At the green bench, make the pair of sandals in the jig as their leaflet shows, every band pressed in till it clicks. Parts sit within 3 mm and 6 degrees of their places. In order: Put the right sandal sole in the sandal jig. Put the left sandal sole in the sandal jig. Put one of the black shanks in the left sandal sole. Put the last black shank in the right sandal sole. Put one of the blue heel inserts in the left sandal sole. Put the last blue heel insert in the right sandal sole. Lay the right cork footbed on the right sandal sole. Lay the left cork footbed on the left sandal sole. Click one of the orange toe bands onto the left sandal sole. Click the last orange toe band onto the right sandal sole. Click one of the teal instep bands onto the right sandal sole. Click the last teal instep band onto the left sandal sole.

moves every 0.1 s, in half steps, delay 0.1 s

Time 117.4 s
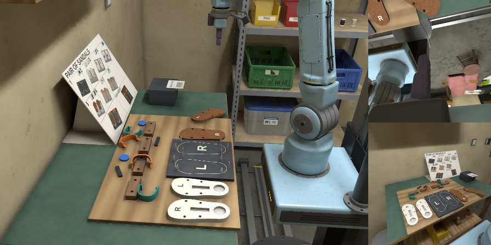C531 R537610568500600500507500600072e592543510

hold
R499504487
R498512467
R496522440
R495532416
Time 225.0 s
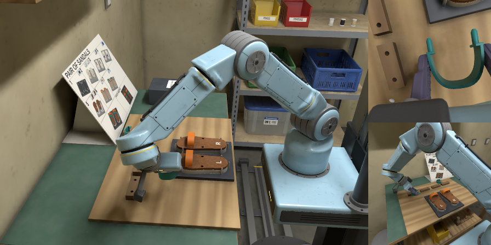C531 R490658454525581552596472498056e539575458

R546486559457460444500e498464588
R547490561455458447500e498472588
R546492559451458449500
R548492558449460453500
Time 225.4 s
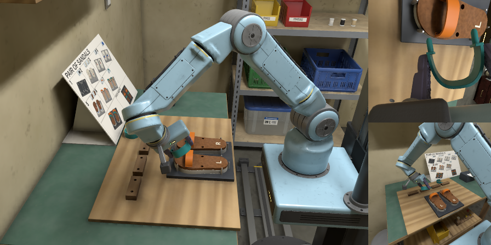C531 R499657465541584536577447535056e539568476

R546492559445460455500
R548492558443458456500
R546490559441458460500
R546488559438460463500
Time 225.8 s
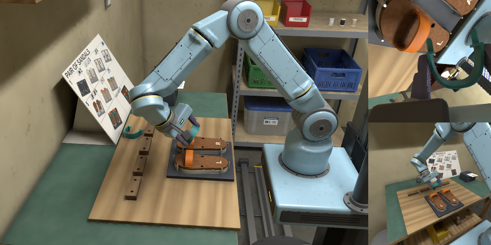C531 R510655478559579516543452577056e541565492

R545490557436464467500
R544498554438466470500
R537508550443470477500e496514571
R527530536459480484500
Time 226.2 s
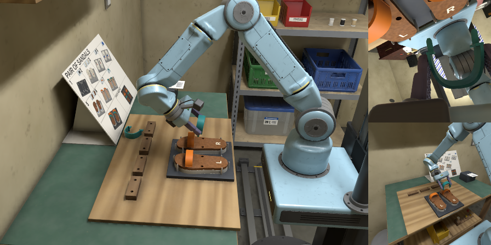C531 R519654489573568499514487598056e541566508

R517548523474488490500
R508546510486494496500
R502532503
R500516500
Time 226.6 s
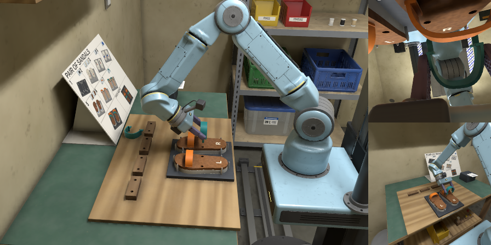C531 R522663492576564494508500600056e537571513

hold
hold
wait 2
R498506501499500498500
R499512503
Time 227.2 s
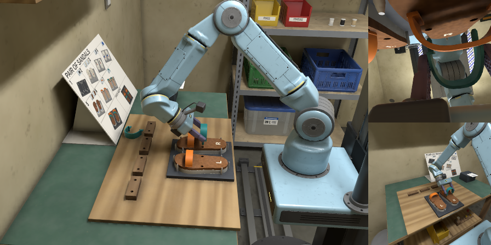C531 R521664492576565494508499600056e536572513

R499512503501502497500
R500510500
R500512500500500500500
R500514500
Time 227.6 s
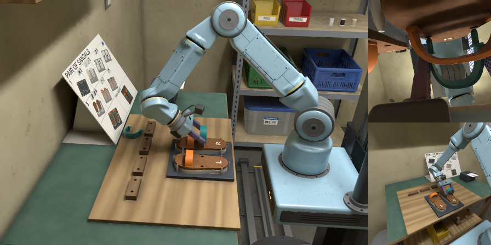C531 R521666492577563494509499600056e534574514

R500514500
R500512500
R500508500
hold
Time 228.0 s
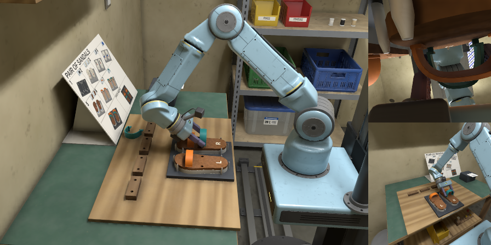C531 R521669492577564494508499600056e533575514

hold
hold
R500504500
R500508500
R500512500498500501500
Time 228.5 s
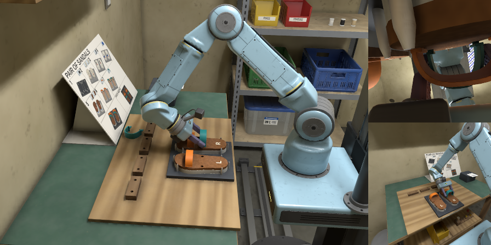C531 R521670492577564494508499600056e533576514

R500516500
R500518500
R499520498
R500520500
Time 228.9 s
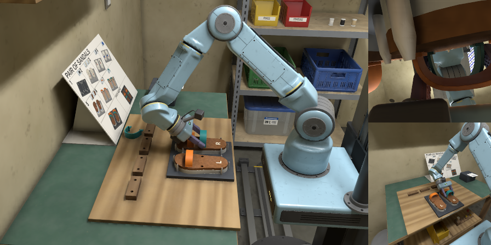C531 R521670492577563495509498600057e532576513

R500520500492498502500
hold
hold
R500508500493498504500
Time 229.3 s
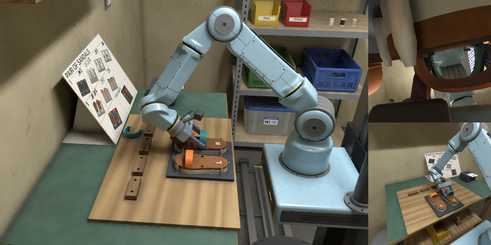C531 R521670492578563495509497600057e532577513

R500498500496498505510
R500496500497498504509
R500496500497500502500
hold
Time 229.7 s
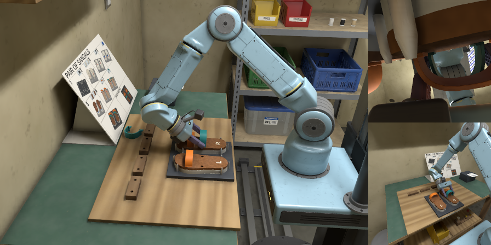C531 R521670492577564495508498600066e533576513

hold
R499500498
R499502494
hold
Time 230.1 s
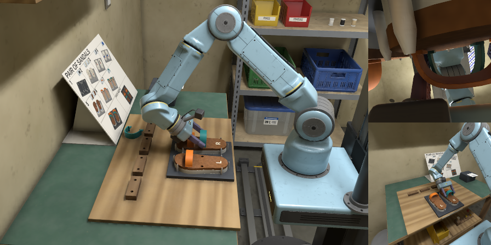C531 R521670492577564494509499600066e533576513

hold
hold
R500478500
R500452500
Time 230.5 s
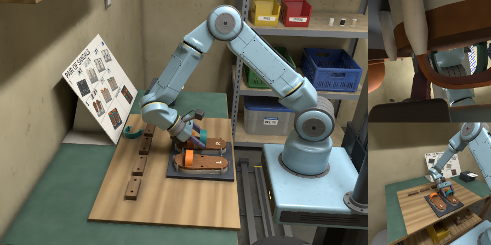C531 R521670492577564494509499600066e534575513

R500426500
R498412501501500502500
R483408507502502508500
R464416513506504515460
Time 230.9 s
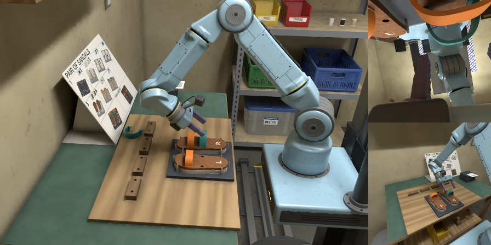C531 R521653492576565494509499600066e543565511

R438440521508506523460e523480501
R421468526510510531460e507494505
R412490531512512534460e496504505
R411496529511512537471
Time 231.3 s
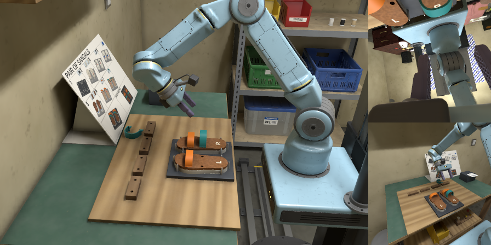C531 R506642497561579495515494599037e546563511

R411498529510512535500
R409500530509514536500
R408500528510514538500
R409498530508516539500
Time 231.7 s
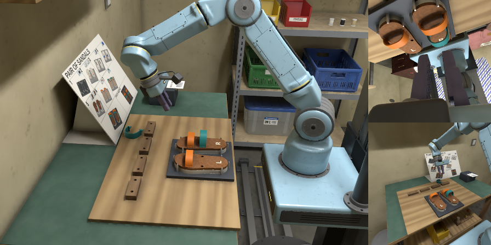C531 R487641503538592497526492596015e544565512

R409498530505516538500
R407500531505516538500
R419512527505514534500
R430528523502512529500
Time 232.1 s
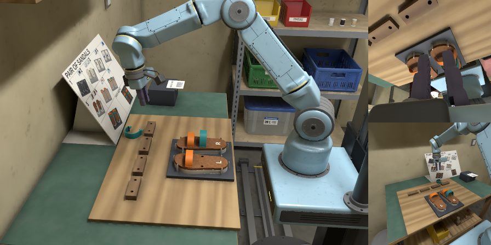C531 R468641510512599499538496592015e540568513

R453552515502508520500
R475568509501504511500e479524516
R489572501
R497566502
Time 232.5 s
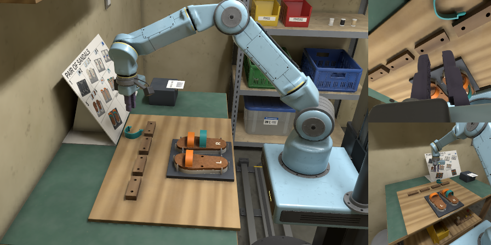C531 R460652513501600500543500590015e536573516

R500560500
R500558500
R500548500
R502536499
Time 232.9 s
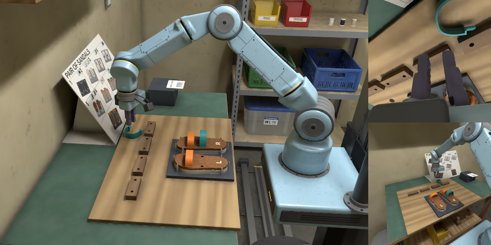C531 R460665513500600500543500590015e532577517

R500516500
hold
hold
hold
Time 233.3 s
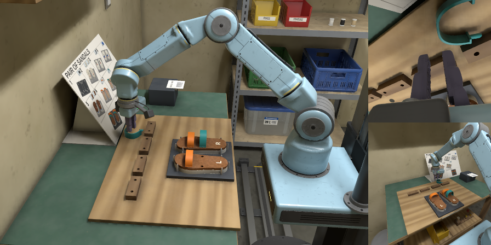C531 R460668513500600500543500590015e531578517

R491512512
R483526523501500502500
R482536526
R489534517500500500494
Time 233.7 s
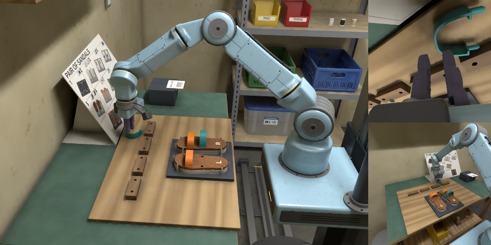C531 R457673516500600500543500590015e529582519

R496530509
R500524504
R501514502
hold
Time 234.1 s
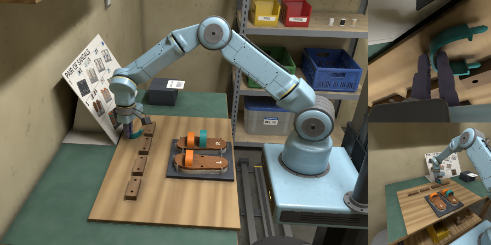C531 R457678518500600500543500590009e527585520

hold
R500498500501500502491
hold
hold
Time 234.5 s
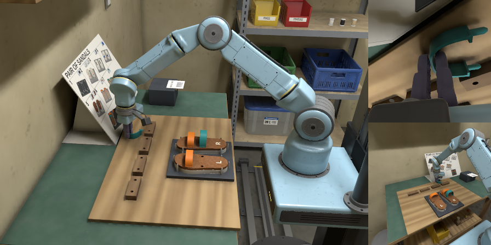C531 R457678518499600501543500590004e527585519

hold
hold
hold
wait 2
R501480502500498500500
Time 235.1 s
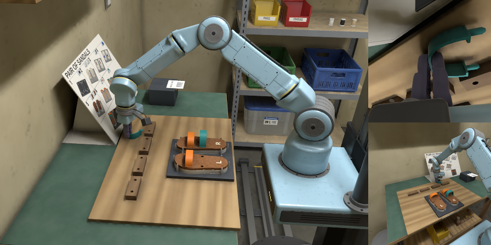C531 R457678518499600501543500590003e527585519

R502464508500494500500
R506466524500486500500
R511480540499478498500
R513486552500468500500e519496542
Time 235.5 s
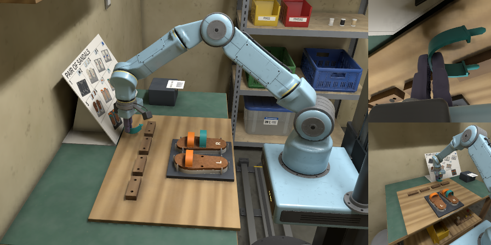C531 R457672521499600501536500593003e530582522

R514488558500462500500
R516492562500460500500
R515494560500462500500
R515500551502468499500
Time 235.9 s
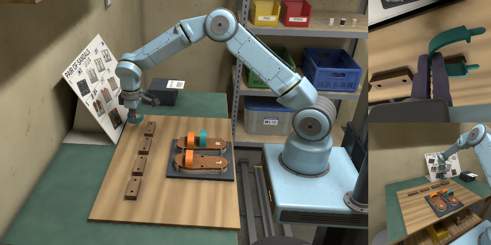C531 R461670535499600500505500600003e535582531

R512510542502476499500
R506520524500484500500
R502524512
R500524504500498500500
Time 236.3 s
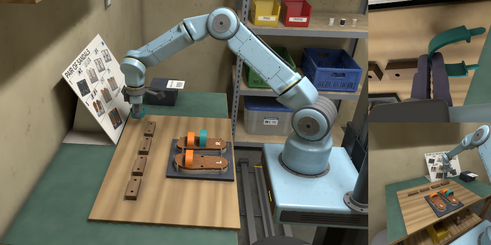C531 R463672541500600500493500600003e535584535

R500518500
R500514500
R500512500
R500508500
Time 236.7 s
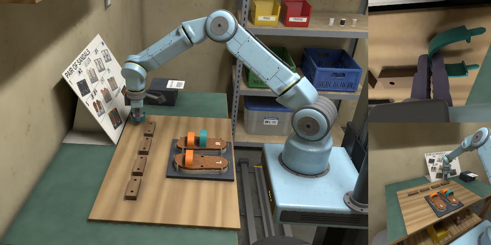C531 R463676541500600500492500600003e534585536

R500506500
hold
hold
hold
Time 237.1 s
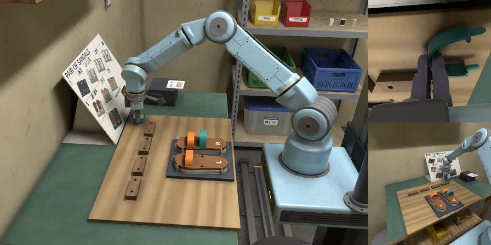C531 R463677541500600500492500600003e534586536

R500500500500500500510
R500500500500500500509
R499500498
hold
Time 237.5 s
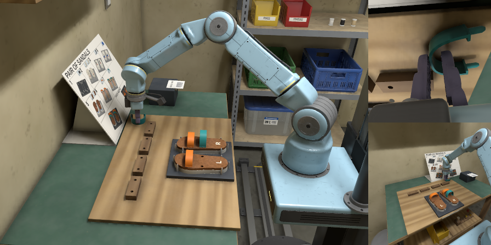C531 R463677541500600500492500600015e534586536

hold
R501500497
hold
R501500497
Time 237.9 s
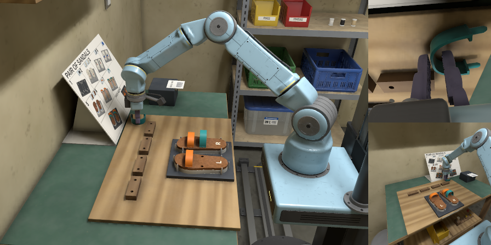C531 R463677541500600500492499600015e534586536

hold
hold
R500478500
R500458500
R500450500503506501500
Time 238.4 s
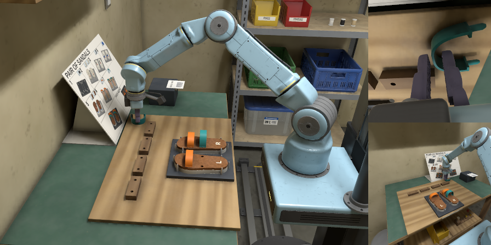C531 R463673541500600501492499600015e535583535

R498460501507516501540
R492474502515534503540
R489488504522550506540
R487498505526564510540e486490450
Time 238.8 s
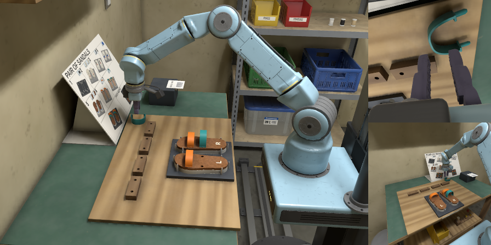C531 R462667541499599511516489598035e535579528

R488500507529570516533
R486500508530572520500
R486498508530572525500
R486498508530570529500
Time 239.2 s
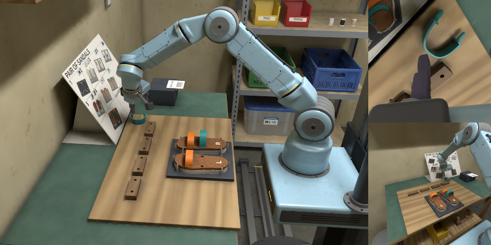C531 R459667543497594534565476572068e531578515

R488498507530570534500
R487498505528566535500
R487498505528562537500
R488500507524548535500
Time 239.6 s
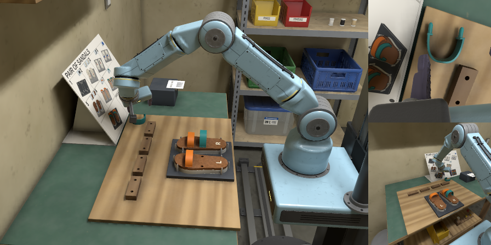C531 R456666544496583555595487528068e526580501

R491504505518538529500
R495514503511524519500
R498520501506510510500e490514494
R500514500
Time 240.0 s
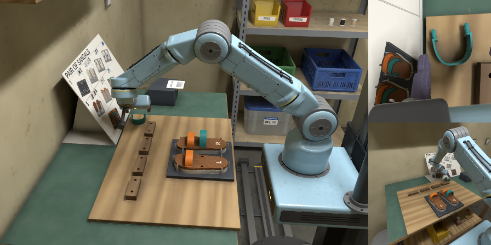C531 R455669545494576564600500508068e523584495

R501504502500502500500
hold
hold
R499516507
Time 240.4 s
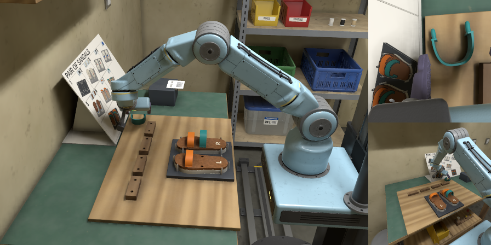C531 R455669545495576564600500507068e523584495

R497532515
R499536519
R502528515500500500494
R502522512
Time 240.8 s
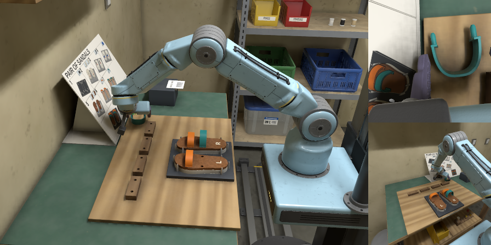C531 R455676548495576564600500507065e521588497

R501520511
R501512506
hold
hold
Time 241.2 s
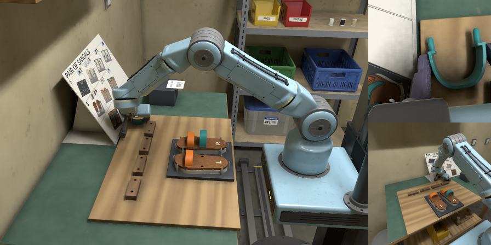C531 R455679550495576564600500507062e520590497

R500498500500502500483
hold
hold
hold
hold
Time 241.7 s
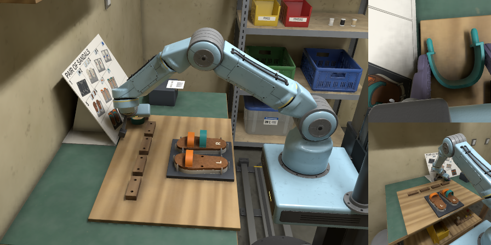C531 R455678550496576564600500507057e520590497

hold
hold
hold
R500480500
R502456499500498500500
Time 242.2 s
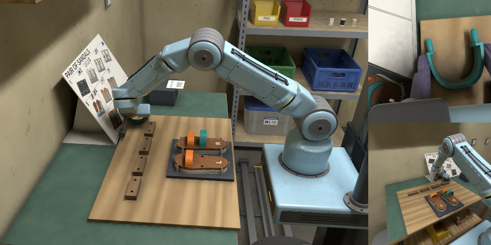C531 R455677550496576564600500507056e520589497

R507432492499496494500
R516420480495494487500
R537430455487488473500
R558452431482480460500
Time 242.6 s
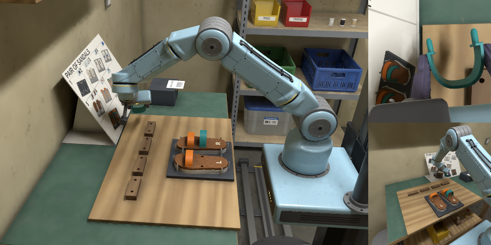C531 R459661545501580560599490513056e527579497

R566474417477474451500
R570488408471472448500
R572494407469472449500
R575496408467470449500
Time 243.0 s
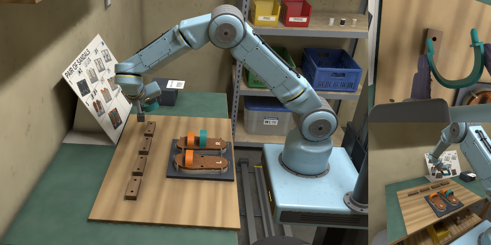C531 R473657526520587546585461536056e534572495

R575494408464470451500
R573494409462470452500e515486506
R573494409460470456500
R574494406458470457500
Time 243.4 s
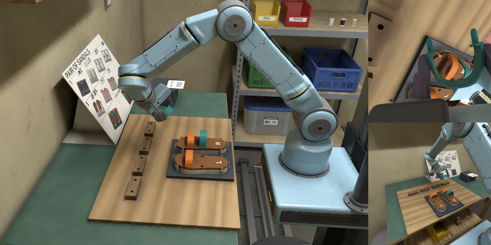C531 R489656506541587528557451566056e538568495

R572492407455472461500
R574494406453472460500
R573492409452472463500
R572492407450474464500
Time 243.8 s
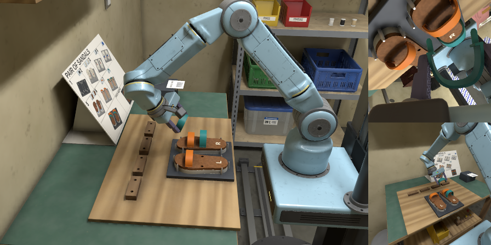C531 R504654486560579511529466589056e539566495

R571498410449476466500
R564508418451478470500
R549528436461484478500
R530546460476492486500
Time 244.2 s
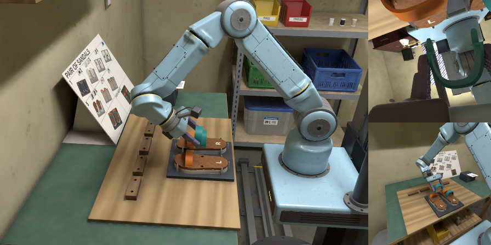C531 R517656469575567497509494599056e537569496

R514546483490498494500
R504534495
R502518499498500501500
hold
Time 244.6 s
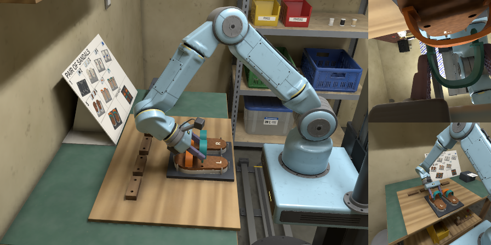C531 R519663467576564494508499600056e533573496

hold
hold
R498508501
R497514502500498500500
R497512502
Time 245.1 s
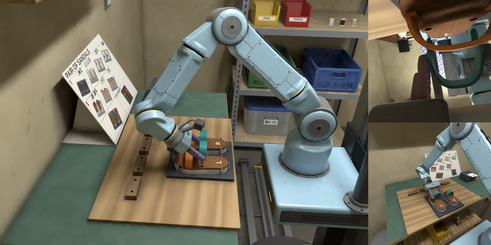C531 R519664467576564494508500600056e532574496

R500510500
R500512500
R500514500
R500514500
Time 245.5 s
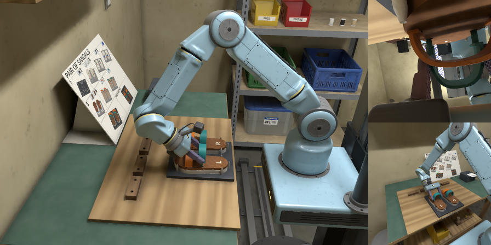C531 R519667467577564495508499600056e530575495

R500514500
hold
hold
hold
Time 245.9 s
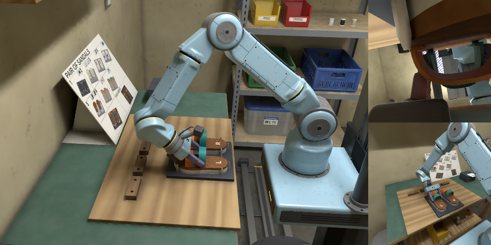C531 R519669467576564494508500600056e529576495

R498506501
R498510501
R497512499498500501500
R497516499e492510511
